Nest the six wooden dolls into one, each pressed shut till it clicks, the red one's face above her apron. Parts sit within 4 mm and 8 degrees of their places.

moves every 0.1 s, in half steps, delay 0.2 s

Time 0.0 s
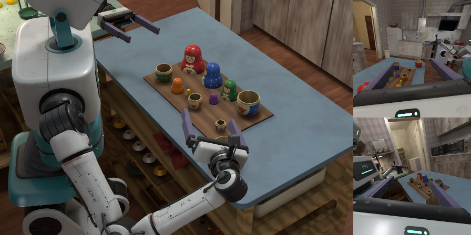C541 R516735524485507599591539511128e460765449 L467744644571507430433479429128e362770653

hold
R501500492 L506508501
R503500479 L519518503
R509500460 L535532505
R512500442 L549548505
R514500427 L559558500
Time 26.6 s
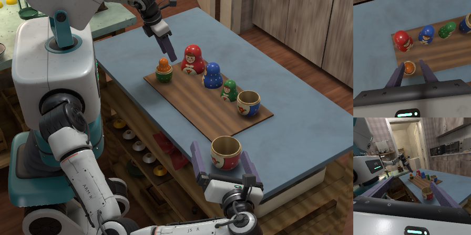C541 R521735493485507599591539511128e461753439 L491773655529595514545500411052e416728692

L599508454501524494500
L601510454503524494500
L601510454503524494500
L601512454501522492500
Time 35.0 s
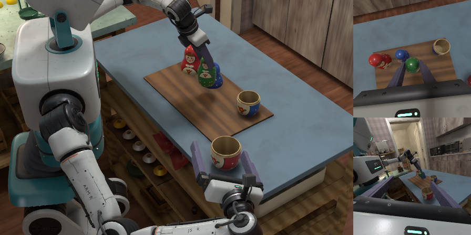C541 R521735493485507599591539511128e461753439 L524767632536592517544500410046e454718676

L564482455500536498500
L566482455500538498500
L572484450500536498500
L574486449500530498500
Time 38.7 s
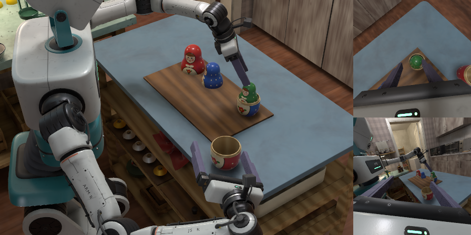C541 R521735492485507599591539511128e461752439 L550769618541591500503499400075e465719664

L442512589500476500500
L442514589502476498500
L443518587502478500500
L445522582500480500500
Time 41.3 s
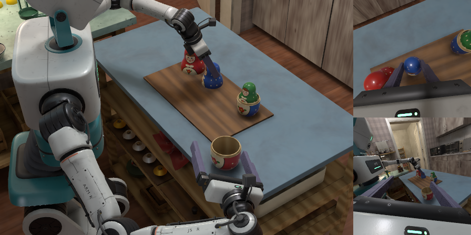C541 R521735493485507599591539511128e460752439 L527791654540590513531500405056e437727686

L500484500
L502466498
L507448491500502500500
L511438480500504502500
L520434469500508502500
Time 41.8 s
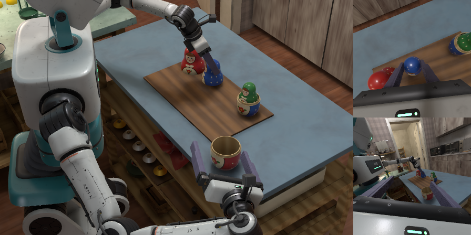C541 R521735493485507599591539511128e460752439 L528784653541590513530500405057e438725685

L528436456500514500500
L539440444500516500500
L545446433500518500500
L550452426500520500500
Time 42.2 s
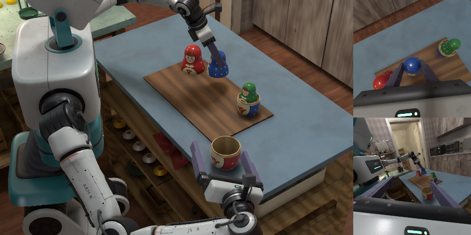C541 R521735493485507599591539511128e460752439 L534770643541591509521500402056e447720681

L552456422500518498500
L552456420500518498500
L552460422500520498500e553472444
L550466426500516498500
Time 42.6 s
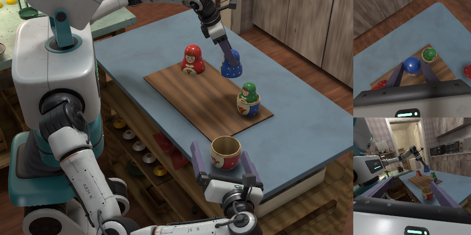C541 R521735493485507599591539511128e460752439 L545760626542591503507500400056e460716670

L547474431500512498500
L537492446500508498500
L525510464
L512518482
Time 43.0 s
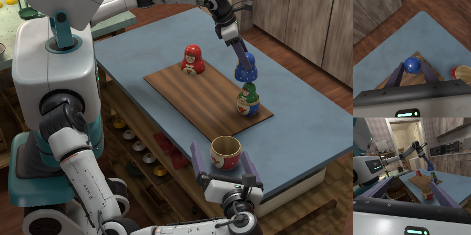C541 R521735492485507599591539511128e461753439 L555755612542591499497500400056e469712657

L503518495
L500514500
L500510500
hold
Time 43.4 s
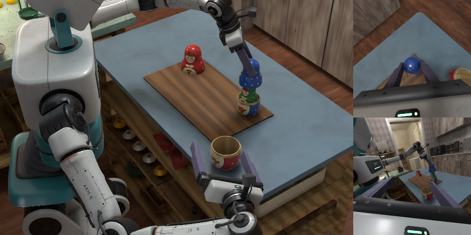C541 R521735493485507599591539511128e461753439 L556758609543590499497500400056e471714656

hold
hold
L498516502
L499532504
L501548504
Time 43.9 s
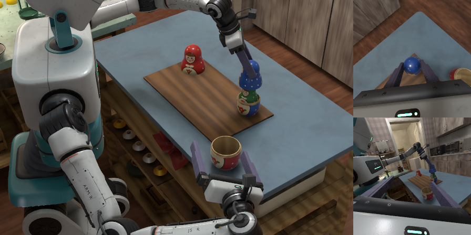C541 R521735493485507599591539511128e461753439 L556759609543590499497500400056e470715656

L500554500
L500550498
L500542500
L498532500
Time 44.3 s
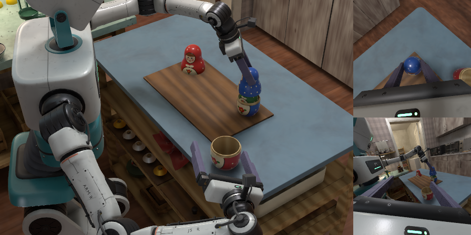C541 R521735493485507599591539511128e461753439 L556770610542591499497500400056e470720657

L500522500
L500518500
L500518500
hold
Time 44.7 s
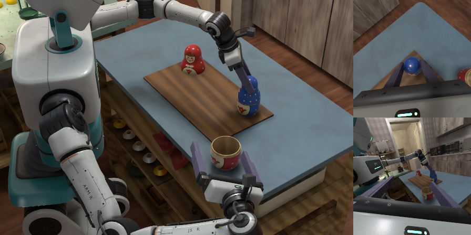C541 R521735493485507599591539511128e461753439 L556776610543590499497500400056e469722657

L498516502
hold
hold
L498492500
L497468496501502504500
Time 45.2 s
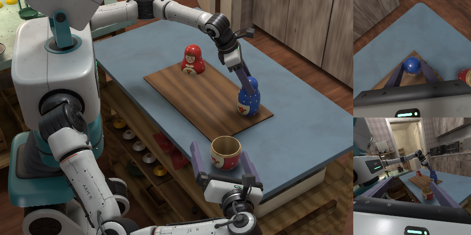C541 R521735492485507599591539511128e461753439 L556776609544590499497500400056e469723658

L496446482500504502500
L487442465500506500500
L478448446500514498500
L474456431500522500500
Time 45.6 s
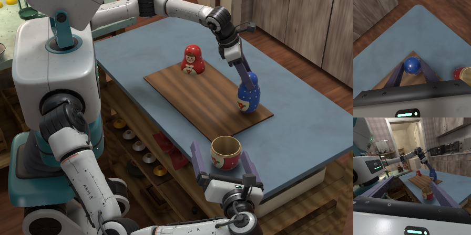C541 R521735493485507599591539511128e461753439 L555767606542591498494500400056e471718656

L468466416500526500500
L465472404500528500500
L462478400500530500500
L462482402500530500500
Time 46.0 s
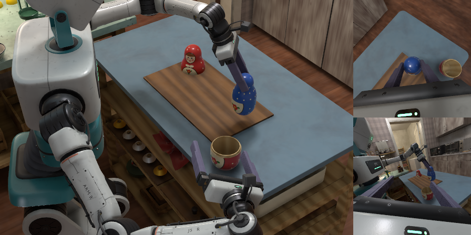C541 R521735493485507599591539511128e461753439 L548760588541591490476501403056e473715651

L462482402500530500500
L462482400500530500500
L462484402498528500500
L463488408498522500500
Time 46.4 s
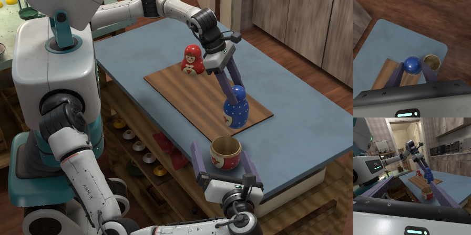C541 R521735493485507599591539511128e461753439 L538755563537591481452501412056e477713641

L472498427500514500500
L478506446500508500500
L488512471
L497516490
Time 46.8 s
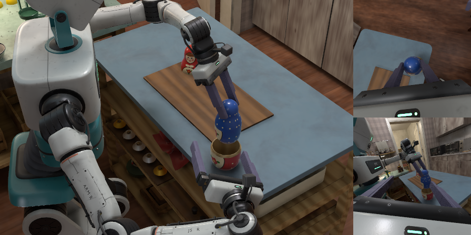C541 R521735492485507599591539511128e461753439 L533755550535591477444501417056e480712632

L500514500
L500510500
hold
hold
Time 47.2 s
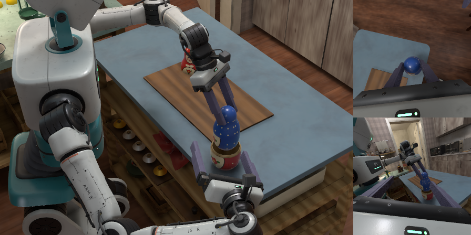C541 R521735493485507599591539511128e461753439 L532758548535591476443500418056e480713632

hold
L500514500
L500532500
L500548500
L500554500
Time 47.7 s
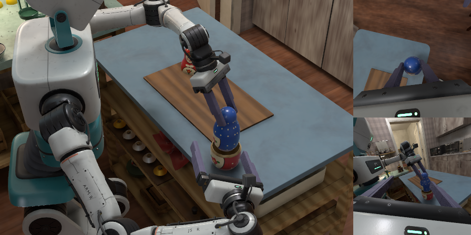C541 R521735493485507599591539511128e461753439 L532761548535591477443501418056e480715632

L500556500
L500552500
L500538500
L500524500500500500521
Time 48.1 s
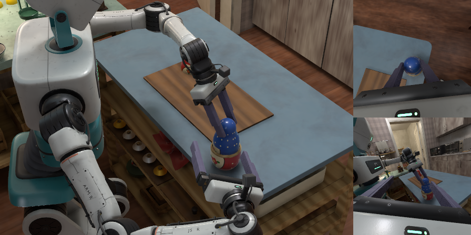C541 R521735493485507599591539511128e461753439 L532773548535591477444501417056e479722633

hold
L500502500
hold
hold
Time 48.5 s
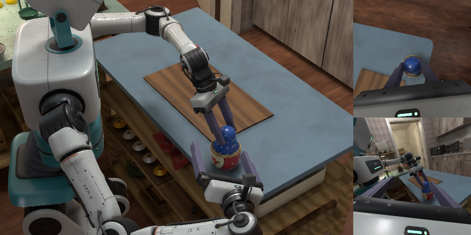C541 R521735493485507599591539511128e461753439 L532777548535591477443501418069e479723633

hold
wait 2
L500484500
L498466502
L497450510
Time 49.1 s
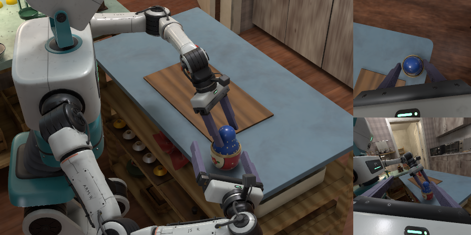C541 R521735493485507599591539511128e461753439 L532776548535591477444501417077e479723633

L497444521500498500500
L495450537500496500500
L491462552500494500500
L487476568500490500500
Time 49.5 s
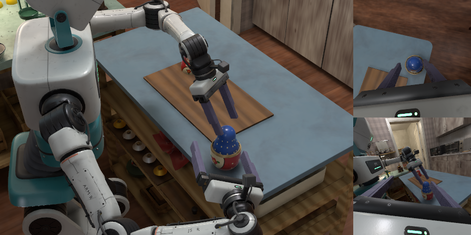C541 R521735492485507599591539511128e461753439 L531765553536591477445501417077e479717636

L485488583500488502503
L485498595500484502500
L482508601500480502505
L482510603500478500500
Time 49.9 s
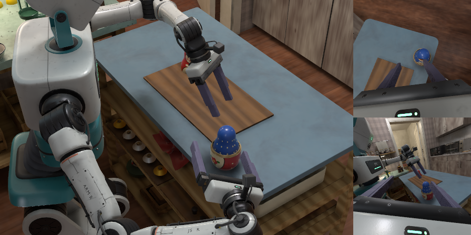C541 R521735492485507599591539511128e461753439 L529761571538591480453500412077e473717651

L482512605500478502507
L480512606500480502500
L480510606500480502500
L480510606502478502500e438500561
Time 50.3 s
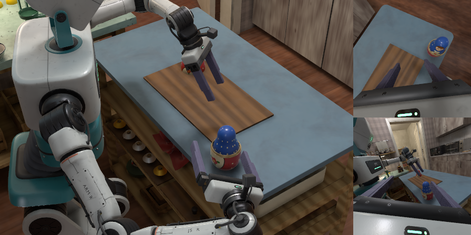C541 R521735492485507599591539511128e461753439 L525764594540590486468500405084e462719668

L482512605502478502503e439498553
L482512605500478502500e434500549
L480512606500478502500
L480510606500478500500
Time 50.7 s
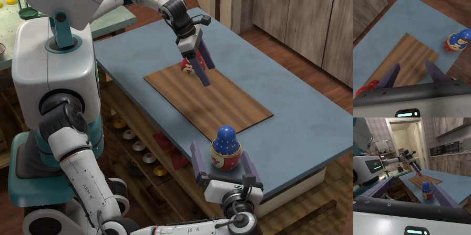C541 R521735492485507599591539511128e461753439 L521766617541591493484500401087e448719680

L480512604500478500500
L482510605502478502500
L482510605502478502500
L480510606500480500500
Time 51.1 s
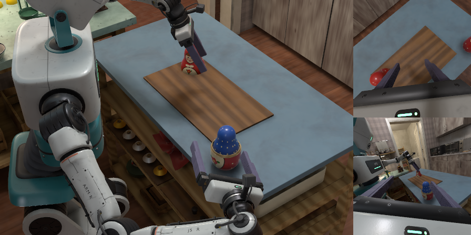C541 R521735493485507599591539511128e460752439 L517768641542591500501500400087e432720689

L480510604500482500500
L480512602500486500500
L483512597500490500500
L485512581502494500500
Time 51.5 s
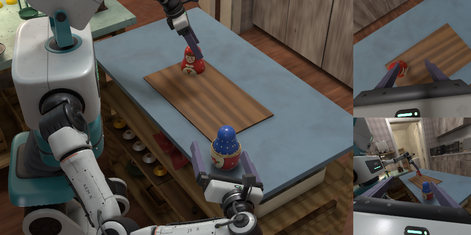C541 R521735493485507599591539511128e460753439 L512771664541591505514499401087e418720693

L488512562502496500500
L493512535
L496514515
L499512504
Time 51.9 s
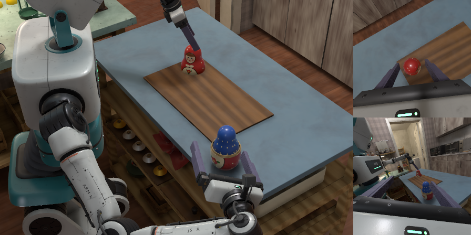C541 R521735493485507599591539511128e461752439 L510774678541591507517499401087e410719694

L500510500
hold
hold
hold
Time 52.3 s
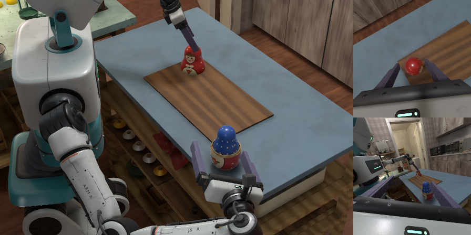C541 R521735493485507599591539511128e461752439 L510776678541591507517500401087e410720694

L502512498500500502500
L502524498
L500536500
L498542500
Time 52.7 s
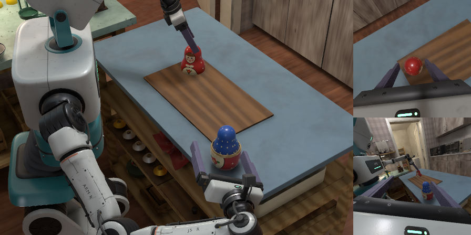C541 R521735493485507599591539511128e461752439 L510779678540591507517500401087e411720694

L500540500
L500530500498500500466
L500520500
L500514500500500500500
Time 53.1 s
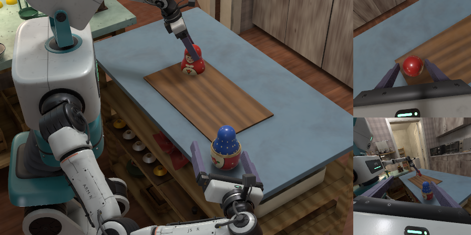C541 R521735493485507599591539511128e461752439 L510787678540591507517500401087e411722693

hold
hold
hold
hold
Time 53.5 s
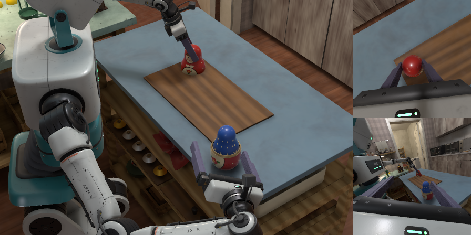C541 R521735493485507599591539511128e461752439 L510788678540591507517500401067e411722693

hold
L501490494
L502478486e506488501
L509468460e516488500
L513464436500502500500e534500495
L517464415500506500500e544506494
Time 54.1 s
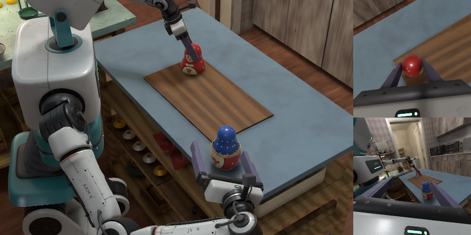C541 R521735493485507599591539511128e461752439 L511784673540591506517499401067e413721693

L519466403500510500500e555502490
L520466398500512500500
L520466396500514500500
L518468397500516500500
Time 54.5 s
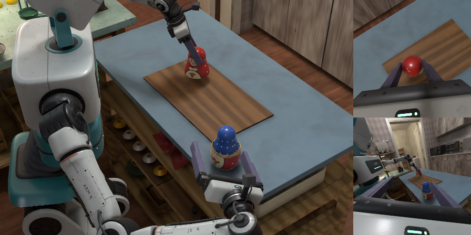C541 R521735493485507599591539511128e461753439 L514776653540591504511500401067e424721691

L518466397500518500500
L520468396498516500500
L520468396498516500500e573486462
L520466396500516500500e575482455
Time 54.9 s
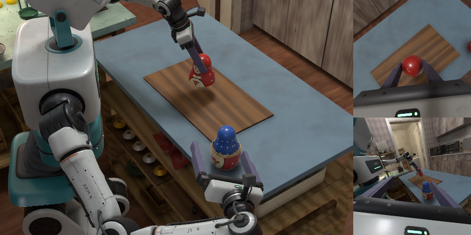C541 R521735493485507599591539511128e461753439 L518769630541591499499500400067e441721685

L520466396500516500500e572480452
L518468397500518500500e569482446
L518466397498518498500
L518468397498516498500
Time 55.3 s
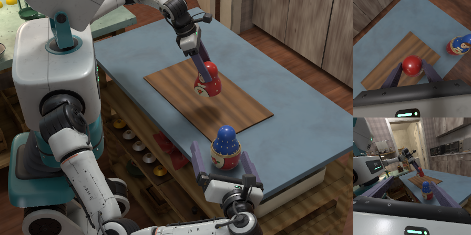C541 R521735493485507599591539511128e461753439 L522762607540592494486500401067e457716673

L520468396500516498500
L520466396500516500500
L518466397500516500500
L518468399498516498500
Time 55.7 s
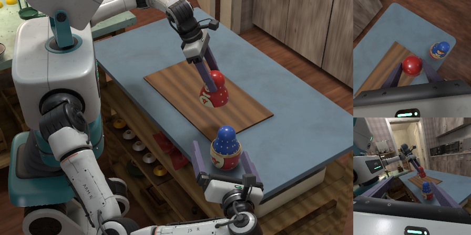C541 R521735493485507599591539511128e461753439 L526755584539592489474500404067e470712657

L518468399498514498500
L518472399500510498500
L517480401500508498500
L515496421
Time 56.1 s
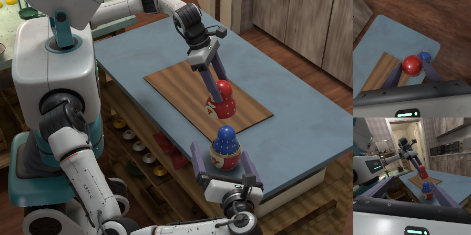C541 R521735493485507599591539511128e461753439 L530748561537592486464500407067e478707638

L511510446498502498500
L506518471
L503520490
L502516500
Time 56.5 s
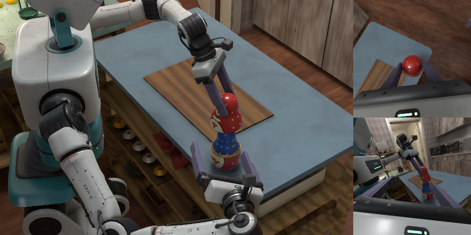C541 R521735493485507599591539511128e461753439 L532749548537591484462500408067e480707626

L500510502
hold
L500502500
hold
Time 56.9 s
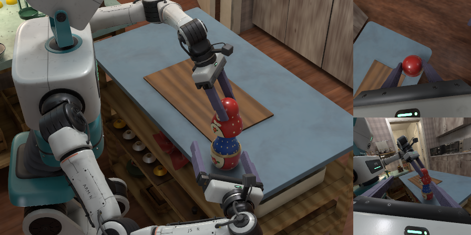C541 R521735493485507599591539511128e461753439 L532752548538591484462499408067e480708627

hold
L498514502502500500500
L498530502
L500544502
L500550502
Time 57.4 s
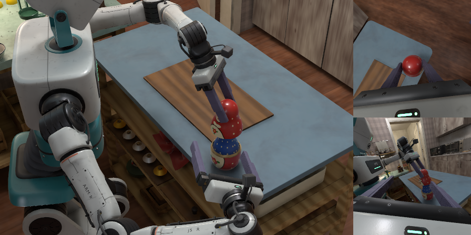C541 R521735492485507599591539511128e461753439 L532755548538591485462500407067e480710627

L500554500
L500554500
L500544500
L500534500
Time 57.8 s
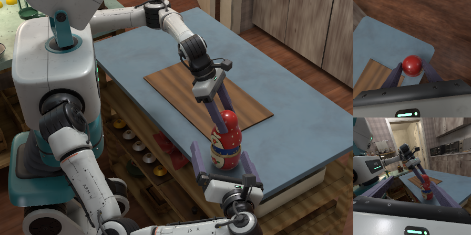C541 R521735493485507599591539511128e461753439 L532768548538591485462500408067e480716628

L500524500
L500520502
L500516502
L500518500
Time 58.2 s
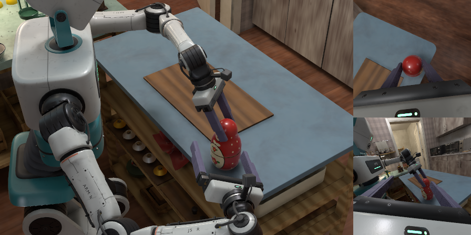C541 R521735493485507599591539511128e461753439 L532773548538591484462500408067e480719629

hold
hold
hold
hold
L500504502
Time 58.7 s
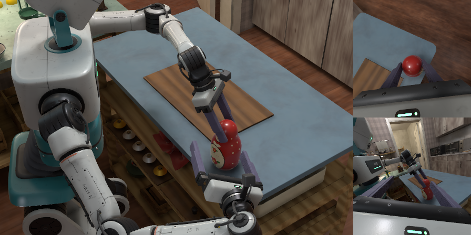C541 R521735493485507599591539511128e460753439 L532773548539591484462500408067e480719629

L500490502
L500484502
L500482498
hold
L500496500
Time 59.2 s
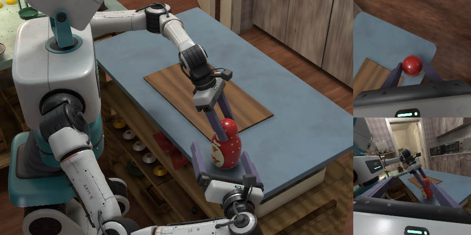C541 R521735493485507599591539511128e461753439 L532771549537592485462500408067e480718628

hold
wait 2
L500506500
L500512500
L500512500
